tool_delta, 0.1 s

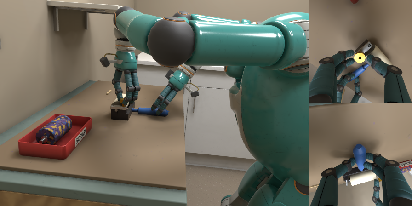R 28 274 853, -55 82 -13, -9 -21 -97, 18, tips 0 -19 145, 12 19 147, -12 14 144. L -80 228 796, 1 100 0, -62 1 78, 29, tips 0 24 145, 12 -23 147, -12 -22 146. Base. Camera 309, 2 29 96, 100 -7 0

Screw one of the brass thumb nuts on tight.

R500500500500500500485t500510497i500491497m500493497 L501500500500501440500t500500500i500500500m500501500
